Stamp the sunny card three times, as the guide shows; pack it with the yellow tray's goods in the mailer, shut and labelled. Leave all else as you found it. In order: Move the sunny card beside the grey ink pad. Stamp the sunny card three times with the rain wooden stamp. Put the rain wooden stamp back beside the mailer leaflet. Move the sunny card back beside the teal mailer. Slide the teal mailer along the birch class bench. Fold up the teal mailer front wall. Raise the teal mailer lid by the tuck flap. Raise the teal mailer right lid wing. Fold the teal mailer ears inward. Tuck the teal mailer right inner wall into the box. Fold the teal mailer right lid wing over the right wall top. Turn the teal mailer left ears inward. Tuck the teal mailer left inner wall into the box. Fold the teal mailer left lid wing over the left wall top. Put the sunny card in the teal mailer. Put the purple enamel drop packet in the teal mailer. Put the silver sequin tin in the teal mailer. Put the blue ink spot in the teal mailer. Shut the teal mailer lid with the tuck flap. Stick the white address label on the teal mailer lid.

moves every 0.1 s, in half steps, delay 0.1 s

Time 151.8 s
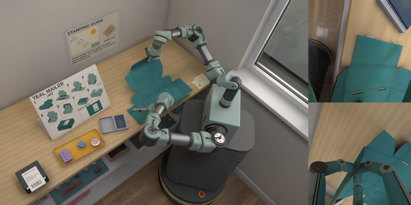C553 R533833588483596520563527427003t500482631i505498633m495498633e603791611 L532875498461592507408461508142t500608627i593446630m404445628e532812428

hold
R500500500t500509495i483493486m517493486 Lm518500509
Rt500501499i498499499m502499499
Rt500499500i502500500m498500500
Rt500498499i504501500m496501500
Rt500497499i504502499m495502499
Rt500494499i509506499m491506499
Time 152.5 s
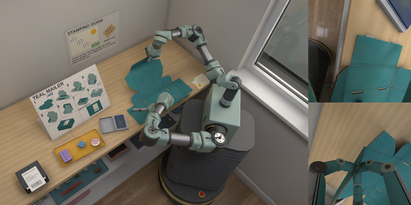C553 R533833589482596521562527427007t500480632i507498634m493498634e603791611 L532875498461592507408461508142t500608627i593446630m404445628e532812428

Rt500487501i517513499m483513499
Rt500487504i516513499m484513500
Rt500491504i511510499m489510500
Rt500496503i505506500
Rt500501499m499503500
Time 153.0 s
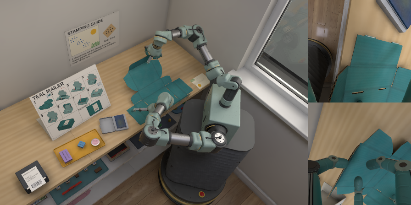C553 R533833589482596521562528427042t500466635i524511632m476511633e603791611 L532875498461592507408461508142t500608627i593446630m404445628e532812428

Rt500503497
Rt500506497i499500500m501501500
Rt500506498i499500500
hold
Rt500502500
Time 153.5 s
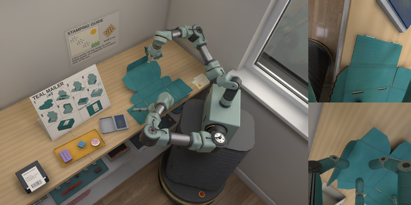C553 R533833589482596521562528427042t500470633i525514632m475514633e603791611 L532875498461592507408461508142t500608627i593446630m404445628e532812428

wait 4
R502496496
R502494494502500502500
hold
Lm518500510
hold
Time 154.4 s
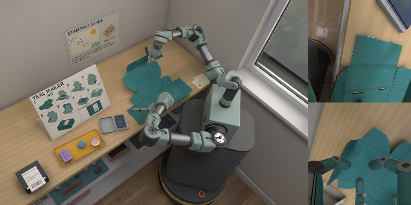C553 R533832588481596522562529427040t500472633i524514632m476514632e603791611 L532875498461592507408461508142t500608627i593446630m404445628e532812428

hold
R471486525492500492500 Lm518501510
R444474552486500487500
R424480569477500481500
R424500563475500481500
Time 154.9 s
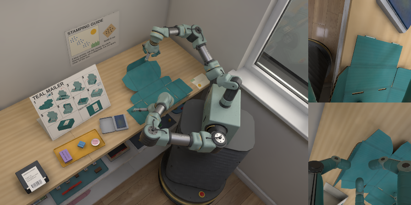C553 R526830595488598515564519425040t500472633i524514632m476514632e598789607 L532875498461592507408461508142t500608627i593446630m404444628e532812428

R434526552475500481500 Lm519501511
R449556540477500483500
R467578527479500483500
R483592517481500485500
R494590508484500487500 Lm520502511
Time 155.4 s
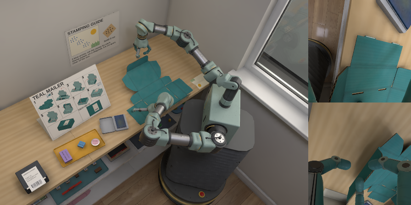C553 R516840603501600498565498424040t500472633i524514632m476514632e586794600 L532875498461592507408461508142t500608627i593446630m404444628e532812428

R500584500486500489500
R508566492488500490500
R513540484 Lm520502511
R525502471
R536460457
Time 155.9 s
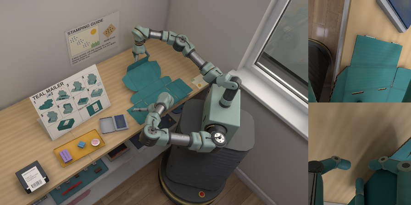C553 R517855602509599489564486425040t500472633i524514632m476514632e581804600 L532875498461592507408461508142t500608627i593446630m404445628e532812428

R548428440500500498500 Lm520502511
R557414426498500498500
R567418416i500504501m500503501
R575430405498500498500m500504501
R577448405i500505502m500505502
